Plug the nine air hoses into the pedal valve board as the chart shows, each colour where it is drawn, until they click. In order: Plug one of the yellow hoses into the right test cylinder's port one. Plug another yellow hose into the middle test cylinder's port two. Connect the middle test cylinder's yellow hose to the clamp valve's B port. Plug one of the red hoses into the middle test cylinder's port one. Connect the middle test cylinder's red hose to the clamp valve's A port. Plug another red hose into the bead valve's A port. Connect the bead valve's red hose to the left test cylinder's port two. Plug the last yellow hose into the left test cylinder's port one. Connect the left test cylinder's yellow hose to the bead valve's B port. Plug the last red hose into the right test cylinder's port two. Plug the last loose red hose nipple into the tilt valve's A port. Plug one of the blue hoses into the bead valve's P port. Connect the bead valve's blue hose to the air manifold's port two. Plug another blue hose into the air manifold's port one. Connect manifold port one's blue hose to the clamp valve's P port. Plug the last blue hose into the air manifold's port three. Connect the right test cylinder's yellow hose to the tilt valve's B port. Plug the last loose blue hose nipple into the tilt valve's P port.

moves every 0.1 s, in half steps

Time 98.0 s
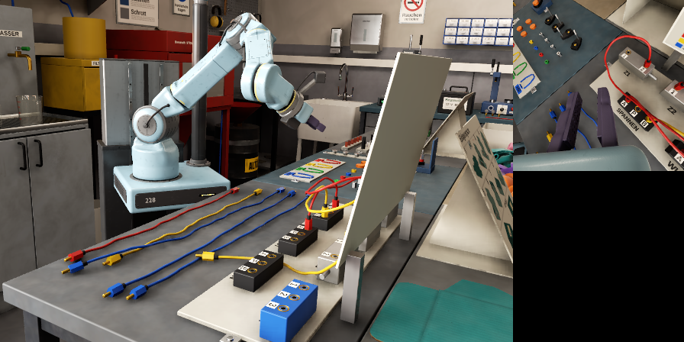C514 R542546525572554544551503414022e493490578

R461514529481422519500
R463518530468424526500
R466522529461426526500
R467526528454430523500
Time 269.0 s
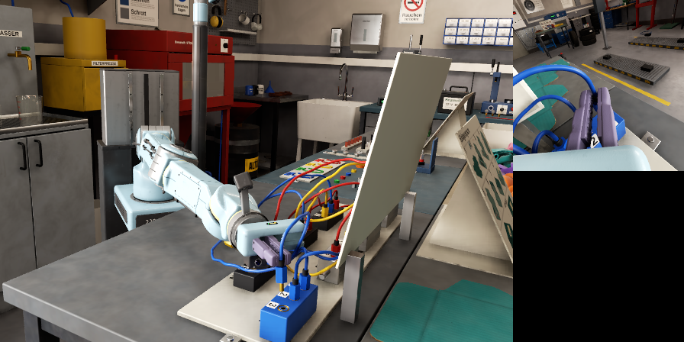C514 R512574392539501408408500461007e455571511

Re503514499
hold
hold
hold
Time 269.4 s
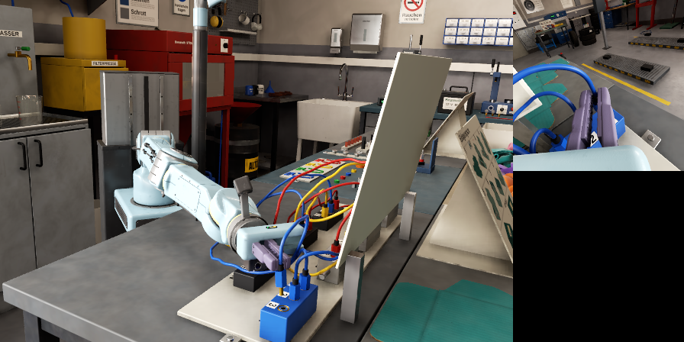C514 R512574392539501408408500461007e455573511

hold
hold
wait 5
R501502498498500499500
R503504499494500499500
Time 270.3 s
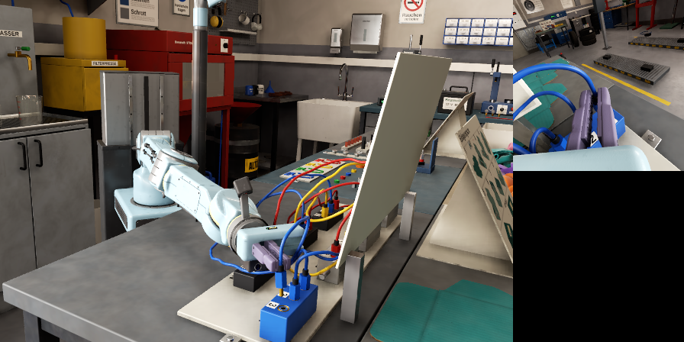C514 R512575392539500408408500461007e455573511

R504508497492500498500
R499510497
R501512498495500497500
R498508499
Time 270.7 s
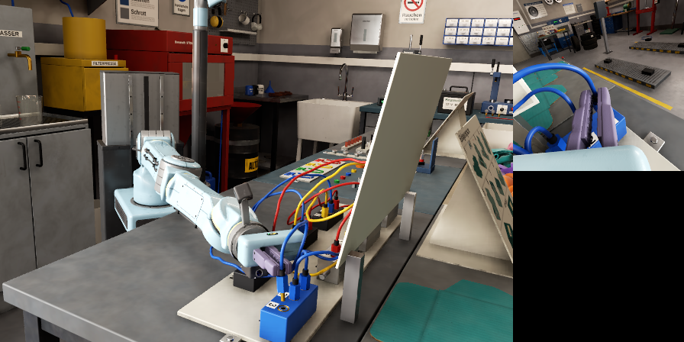C514 R513576391539495408408500461007e458578512

R503510499
R500504500497500501500
hold
hold
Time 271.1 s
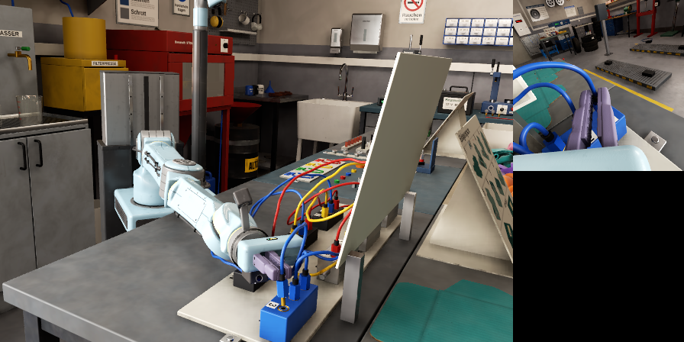C514 R513577391539494408408500461007e459579513

R498498499
hold
hold
R500502500498502499500e510504503
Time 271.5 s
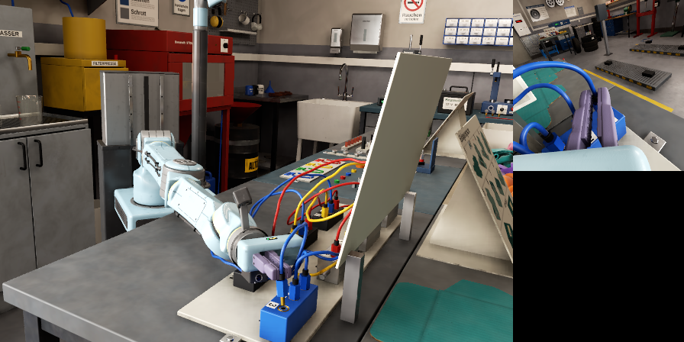C514 R513577391539494408408500461007e460579513

R500502500496502498500e515506506
R502504501e513506505
Re507502504
R502504501e504502502
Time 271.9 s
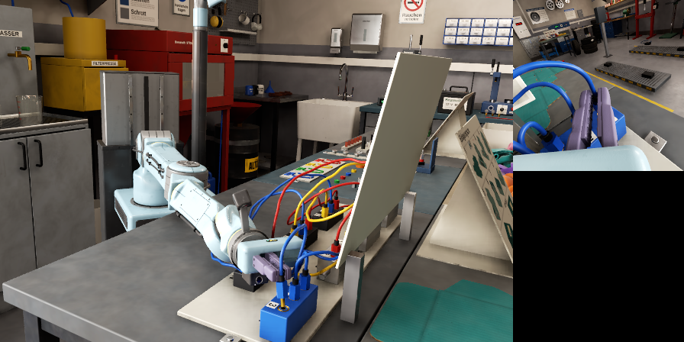C514 R513578391538493408408500461007e462580514

R500506500e502504501
R500506500e500504500
R500506500e500502500
Re502502501
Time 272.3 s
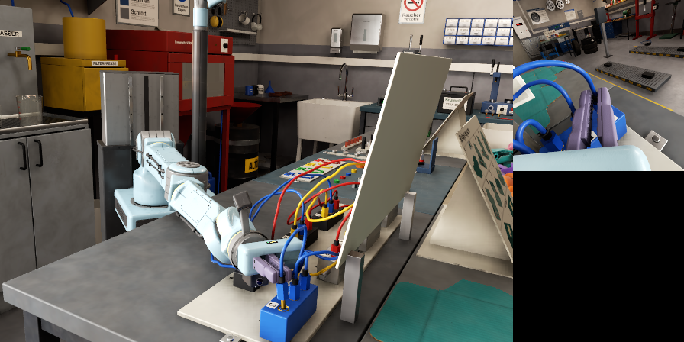C514 R513578391538492408408500461007e462581514

hold
hold
hold
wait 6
R500506500504500502500
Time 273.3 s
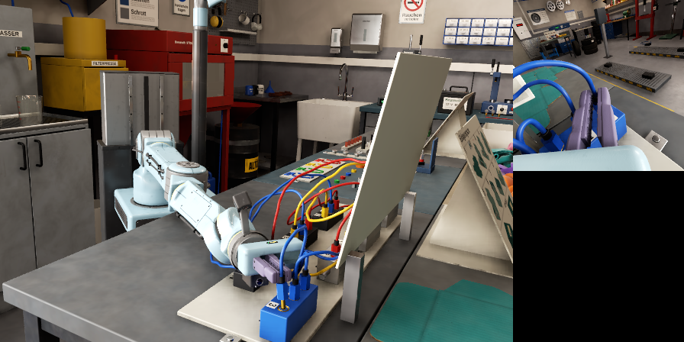C514 R513578391538492408408500461007e462581514

R501508498e495500497
R501508498505500503500e487498495
R501508498507500504500e493496496
R503502499507500504500e498494499
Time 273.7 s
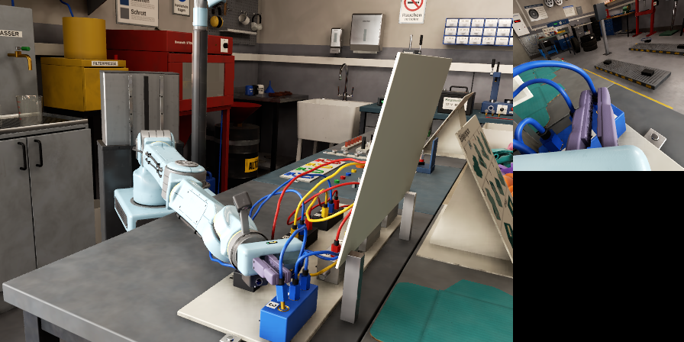C514 R513579391538495408408500462007e461580513

R503502499507498504500e496492498
R502502501507498504500e496492498
R502502501507500504500
hold
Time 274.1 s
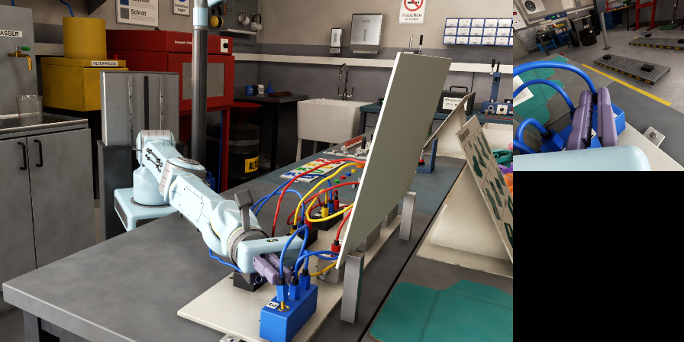C514 R513579391539500408408500461007e460578513

hold
R500502500
hold
hold
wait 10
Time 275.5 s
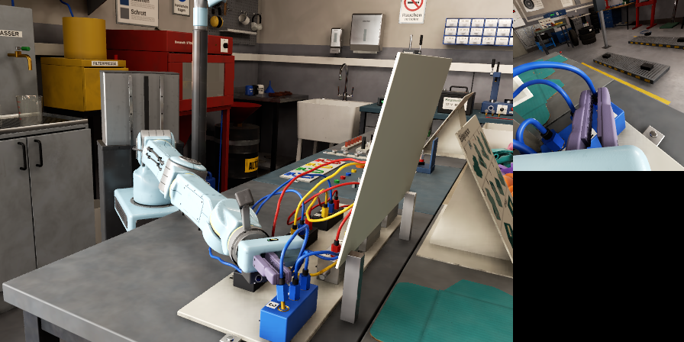C514 R513579391539501408408500461007e460578513

hold
hold
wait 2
R500504500
R500506500
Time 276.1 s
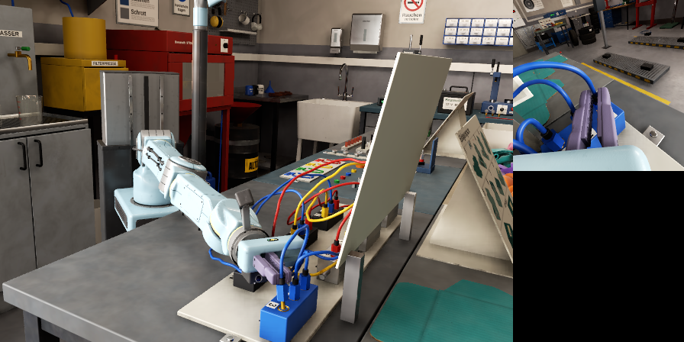C514 R513579391539501408408499461007e460578513

R500508500
R500510500
hold
R501512498
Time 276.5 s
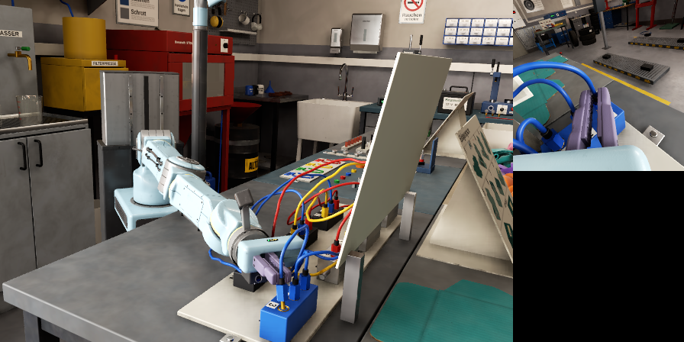C514 R513579391539500408408500461007e460578513

hold
hold
hold
R501514498
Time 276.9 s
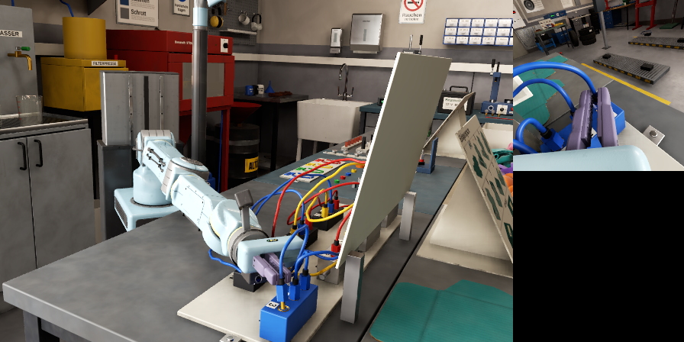C514 R513579391539500408408500461007e462579513

R501518498
R501522498
R501526498
R501526498
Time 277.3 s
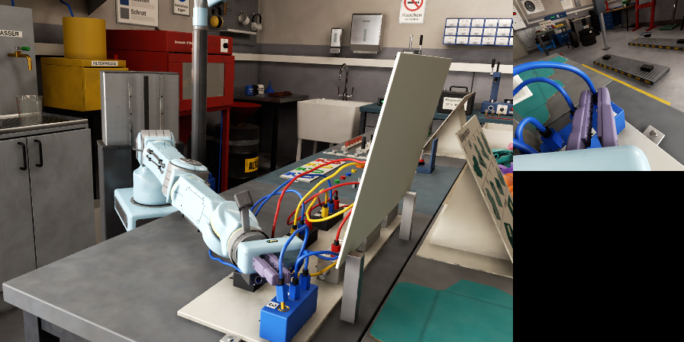C514 R513579391539499408408500461007e462579513

R501528498e488508496
hold
hold
hold
R502522496
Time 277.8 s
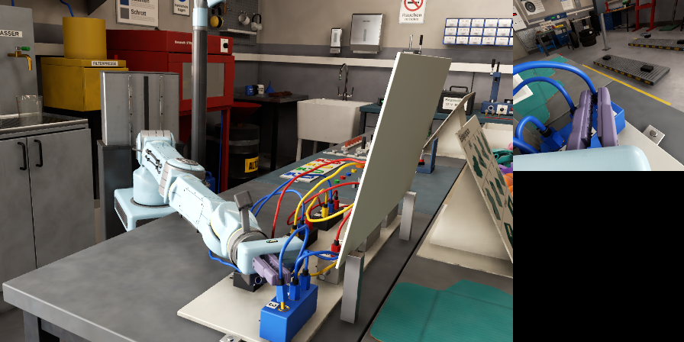C514 R513579392539499408408500461007e460579513

R502516496
R502510496
R501506498502500501500
R501502498
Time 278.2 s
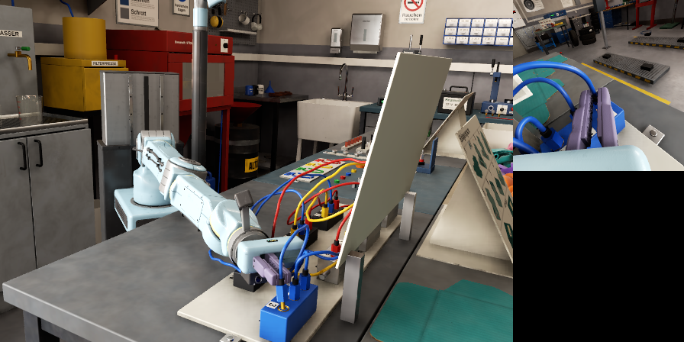C514 R513579391539501408408500461007e459578513

R501500498
hold
hold
hold
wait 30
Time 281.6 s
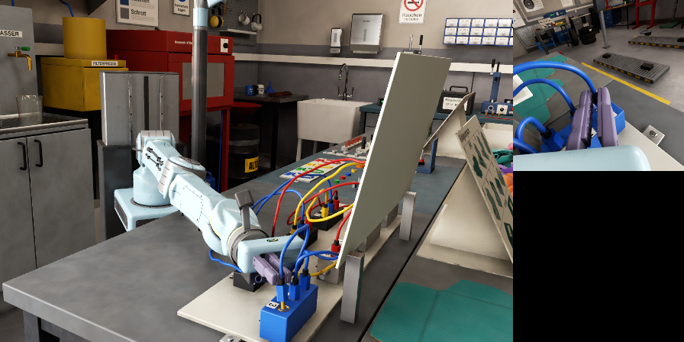C514 R513579391539501408408500461007e460578513

hold
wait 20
Re525510509
Re517506507
R503502499500500500510e495498497
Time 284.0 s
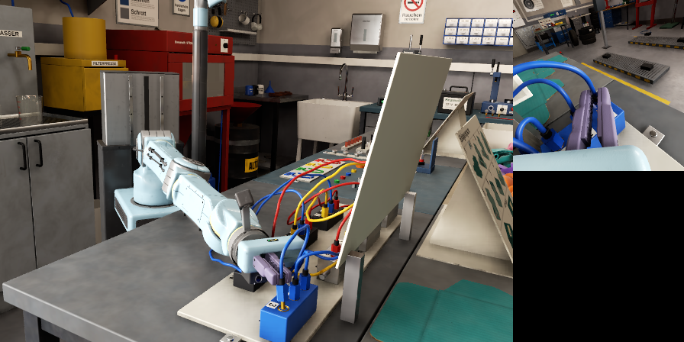C514 R513579391539501408408499461007e462579514

R500502500501500498505e487496495
hold
hold
hold
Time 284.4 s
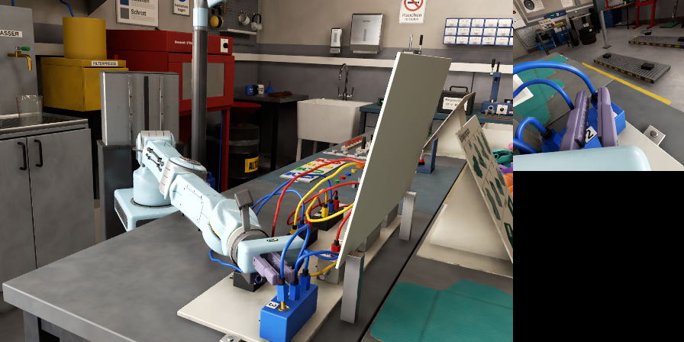C514 R513579391539501408408500461013e460578513

hold
R500500500
R500498500e517504507
R500496500e520504509
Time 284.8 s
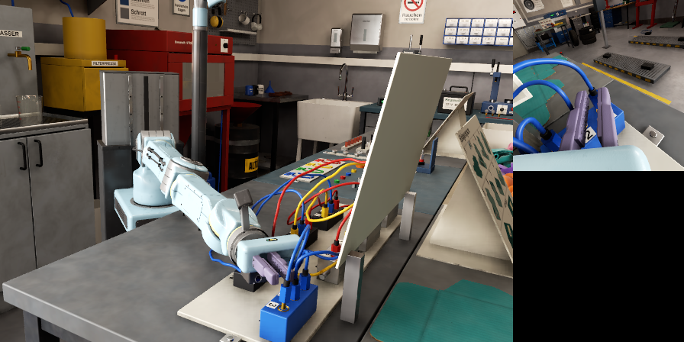C514 R513579391539501408408500461013e461578513

R504496502e507500504
Re498498499
R498498499
hold
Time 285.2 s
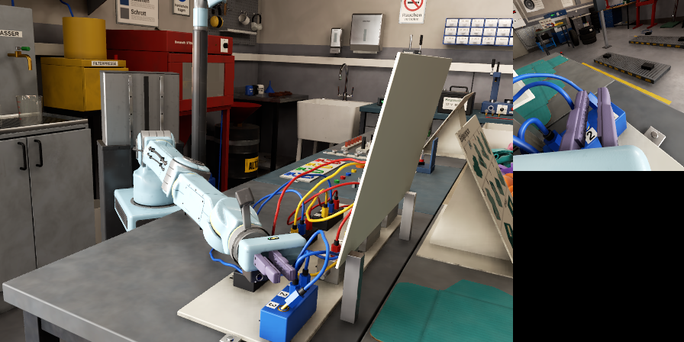C514 R513578391539501408408500461013e462578514

hold
hold
hold
R497498501500502500512e465488488
R493498510500504500500e421472473
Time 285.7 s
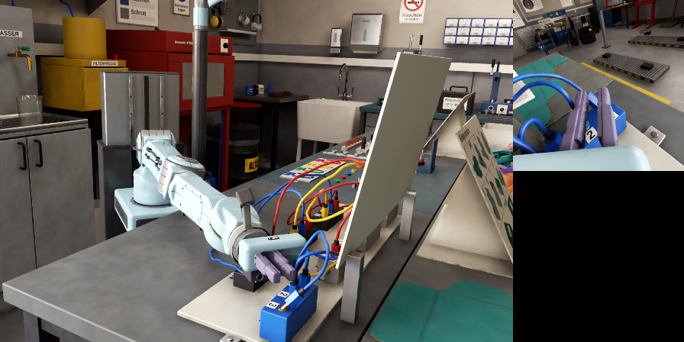C514 R513579391539501408408500461013e459577512

R484488521502506501500
R481486531505508503500
R484478534508510502500
R478476532508510502500
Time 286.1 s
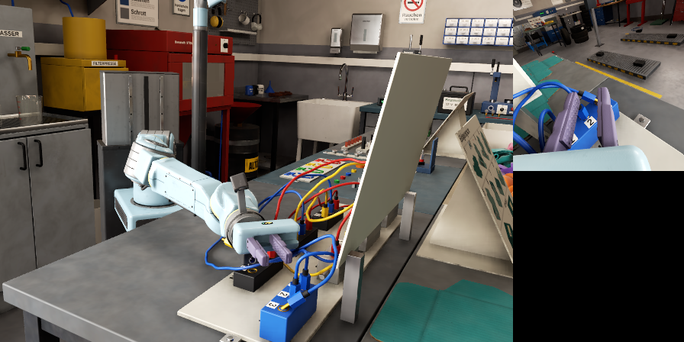C514 R509574398532505405405500468025e441567508

R479474530510510503500
R479470527512510504500
R486474522510508503500
R490480515508506502500
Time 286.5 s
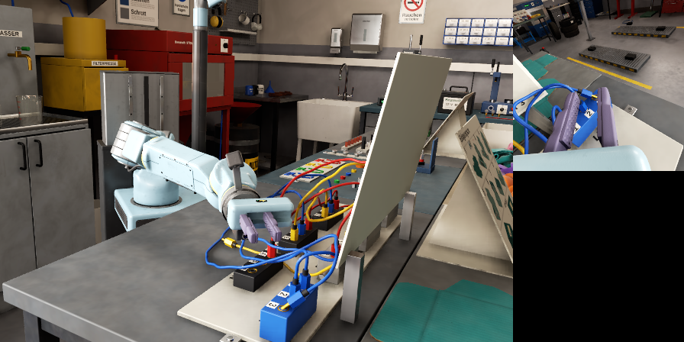C514 R505569403525512404403500474025e434557509

R494490506505504503500
R499494502502502501500
hold
hold
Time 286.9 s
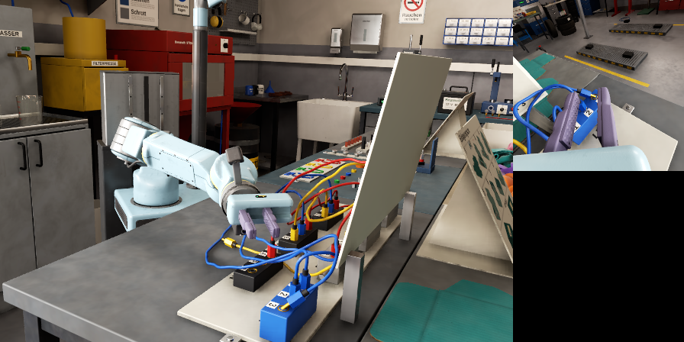C514 R504568404524514404403500476025e434555510

R499500502500500500497
R496502507506496501500
R491504516512490502500
R487506527519484506500
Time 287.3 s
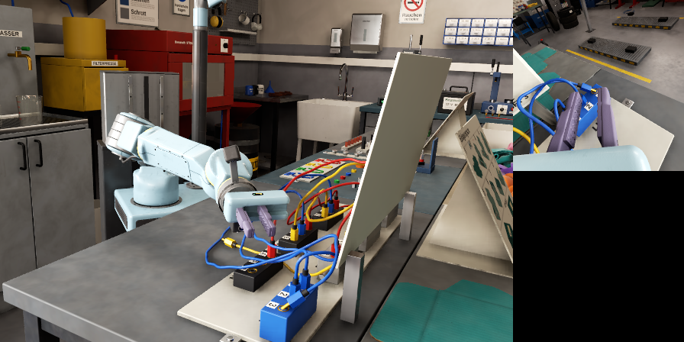C514 R503569406528520406404500471022e431553510

R485514533525478509500
R485516535527476510500
R486518534526476512500e470460513
R490516531524476511500e473478508
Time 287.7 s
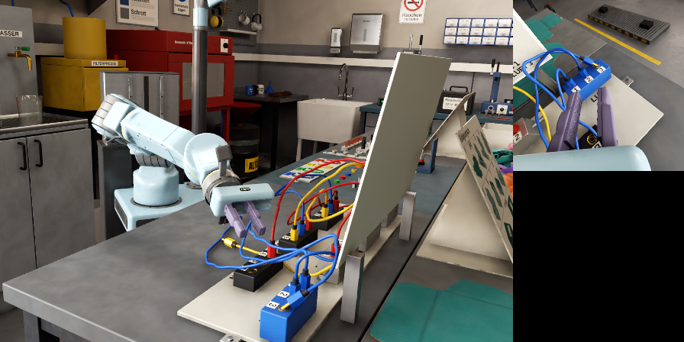C514 R500572414541540418411499455022e423543513

R492518527523478512500e475498500
R496522525522476514500e478514495
R496524525524474515500
R497528523524474515500
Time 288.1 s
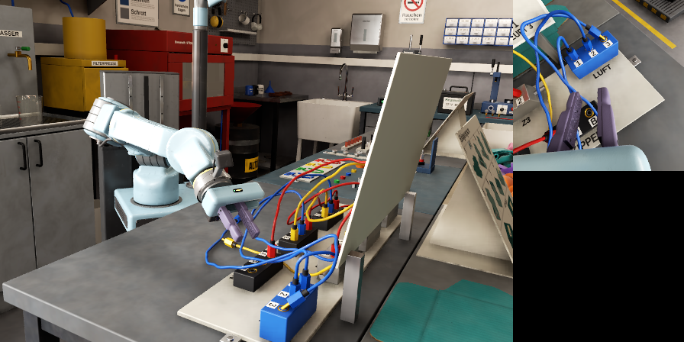C514 R499577419549557434420500440022e418545512

R499530522521474516500
R498534520520474518500
R498534520518474517500
R501526514513478514500
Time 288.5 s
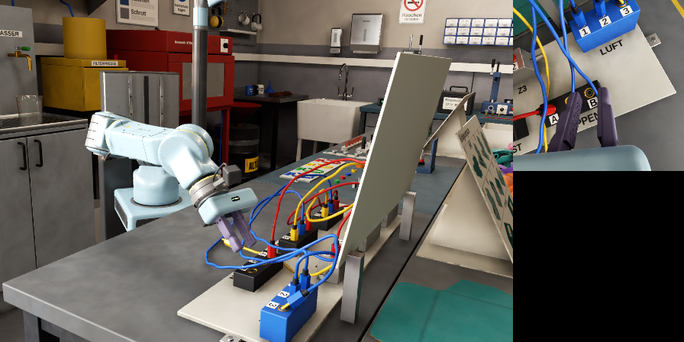C514 R498584424553571453433500425022e419552510

R502518508509486509500
R502510505506494506500
hold
hold
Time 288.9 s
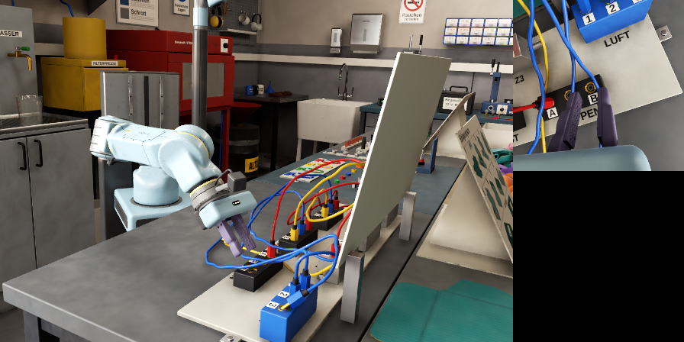C514 R499585425552574458437500422022e421554509

R509506487501492503500
R520514476503486504500
R522522480503486504500
R515520490501488503500
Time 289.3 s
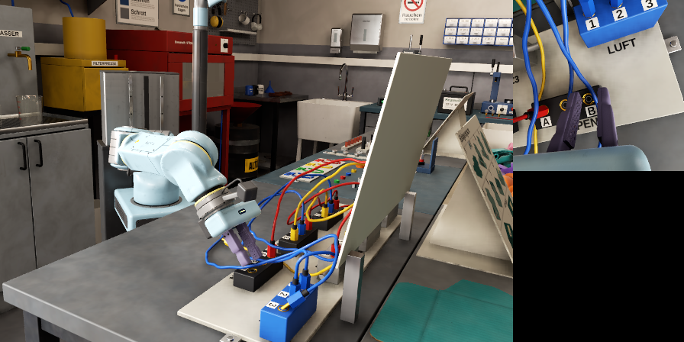C514 R502588421554576464444500417022e431559508

R509514496
R506510497500498500496
R505502503
R506502506
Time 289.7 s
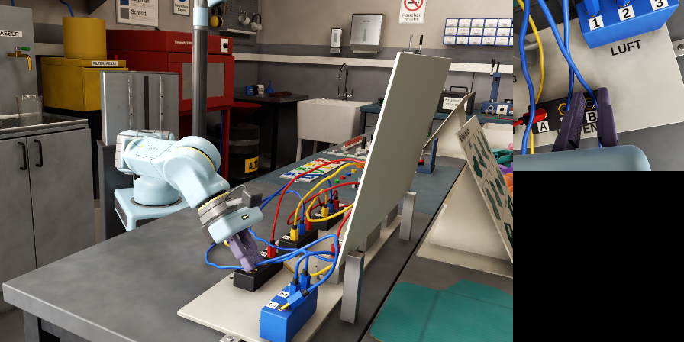C514 R504590421554576465446500416018e435561508

R502500505
hold
R500500500
R502500501500500500483
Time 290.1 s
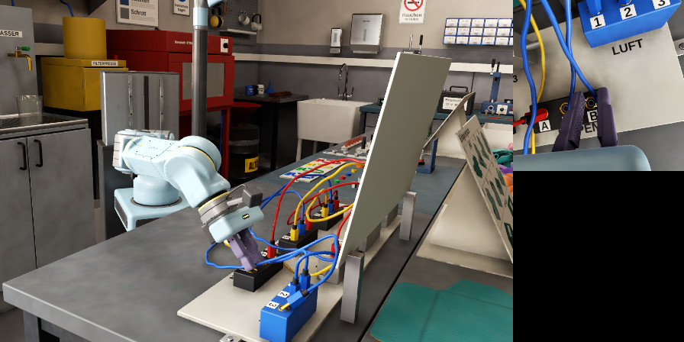C514 R504590421554576465446500416018e434561508

hold
hold
hold
hold
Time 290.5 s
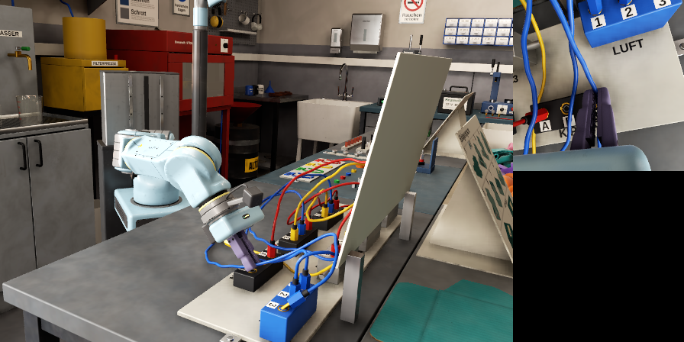C514 R504590422554576465446500416004e433561508

hold
hold
hold
R501496498
R501486498e506488501
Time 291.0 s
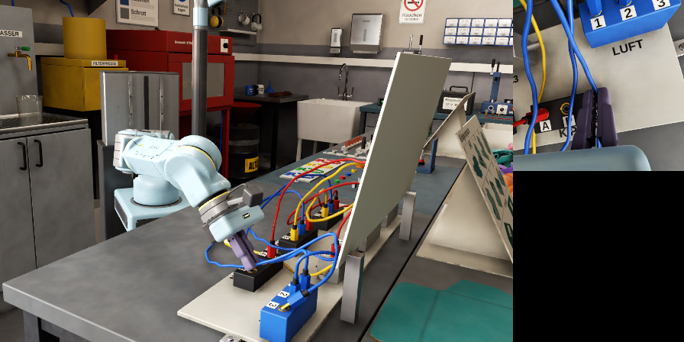C514 R504590421554576465446500416003e434561508

R500470500e503470499
R497456501e503458499
R498458499e504462500
R500464500e504468497
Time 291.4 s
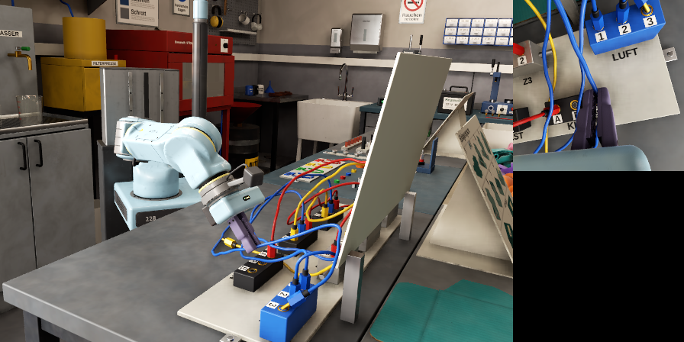C514 R504581421554576465446500416003e435554509

R502466501e501468498
R500468500e500468500
R500468500e501466498
R500470500e500468500
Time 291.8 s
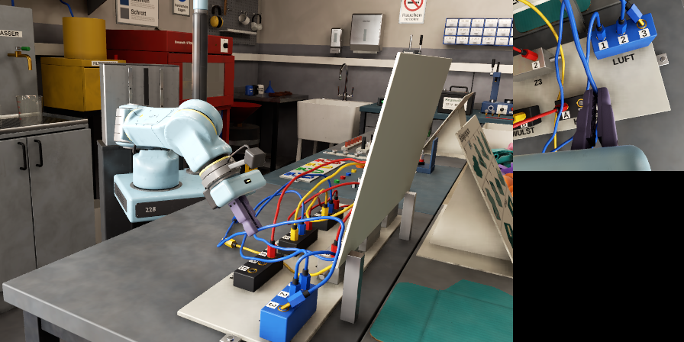C514 R504574422554576465446500416003e435546509

R500470500e501470498
R500468500e501466498
R500468500e501466498
R500466500e501466498
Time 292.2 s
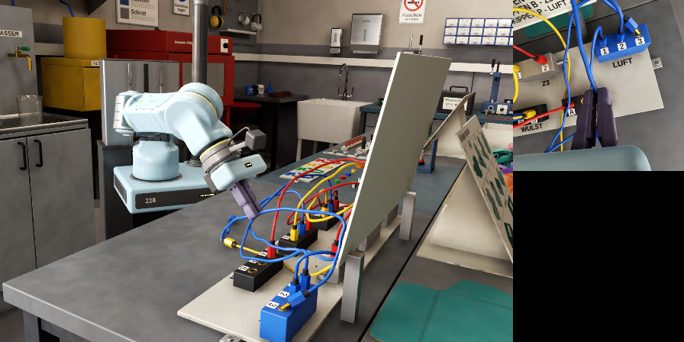C514 R504567421554576465446500416003e435539509

R500468500e501468498
R500474500e498470499
R500486500e496480495
hold
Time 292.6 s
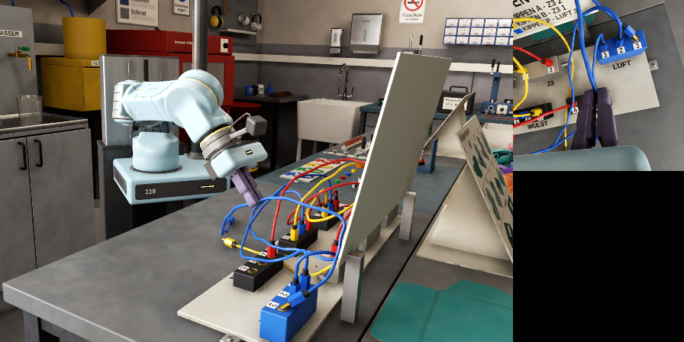C514 R504562422554576465446500416003e434533508

hold
hold
hold
R504480493497506496500
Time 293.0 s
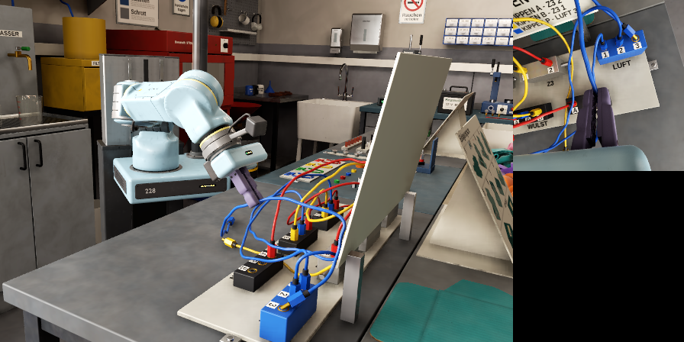C514 R504562421554576465445500416003e434533508

R508460486493512492500
R512434482489520487500
R513414475486526483500
R511404476485530485500
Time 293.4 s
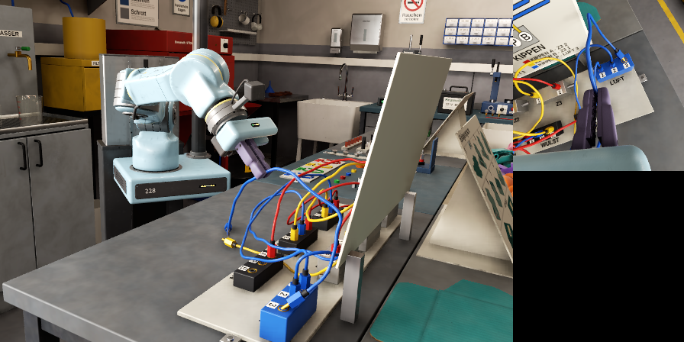C514 R507547417555567450433500426003e435527510

R505402482487530486500
R499398488490528490500
R497400494492526493500
R496400498493526496500
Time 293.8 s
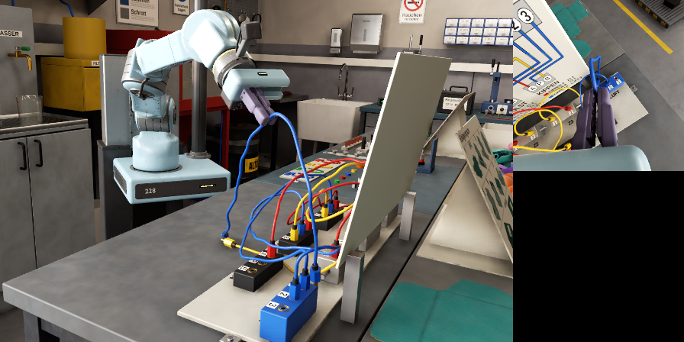C514 R507525414547560435419500442003e439516514

R487408502495528497500
R471434516505528503500
R451462535516526509500
R433482548525522513500
